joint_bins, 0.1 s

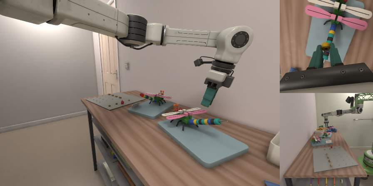R joints -41 86 95 64 -80 -96 35, 893 104 175, -13 21 -97, 85 52 0, 21. Torso joints 516. Base. Camera 519 -272 325, 27 94 -23, 96 -28 -1

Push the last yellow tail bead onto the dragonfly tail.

139 129 131 123 131 122 132 39 128 128 128 128
